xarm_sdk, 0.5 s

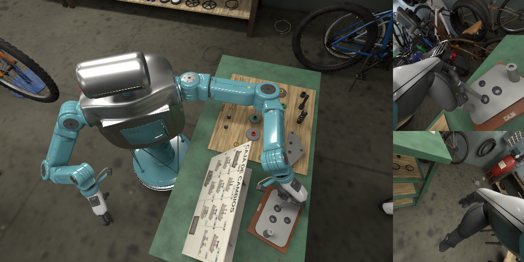R 425 -226 17, -10 0 -100, 100 0 -10, 96, tips 15 -12 123, 21 106 124, 4 106 125. L 623 468 149, 6 0 -100, -73 -68 -4, 3, tips 20 -34 107, 20 -58 108, 6 -45 63. Base. Camera 741 138 1026, -49 8 -87, 26 96 -6
right.set_servo_cartesian([425.0, -226.2, 16.9, -174.4, 0.0, 90.0])
right.set_gripper_position(850)
right.move_thumb(15.0, -12.0, 123.1)
right.move_index(21.2, 105.6, 124.3)
right.move_middle(4.0, 106.3, 125.3)
left.set_servo_cartesian([622.6, 468.1, 149.3, -177.8, -2.3, -47.0])
left.set_gripper_position(22)
left.move_thumb(19.9, -33.8, 106.6)
left.move_index(19.7, -58.1, 108.2)
left.move_middle(6.3, -44.5, 63.0)
base.move(0.0, 0.0, 0.0)

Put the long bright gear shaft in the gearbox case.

right.set_servo_cartesian([424.8, -226.3, 17.0, -174.5, 0.0, 90.0])
left.set_servo_cartesian([623.0, 459.5, 122.9, -177.9, -2.3, -46.9])
left.set_gripper_position(0)
left.move_thumb(21.2, -47.8, 98.6)
left.move_index(21.2, -44.5, 98.9)
left.move_middle(6.3, -44.5, 62.9)
base.move(0.1, -0.1, 0.0)
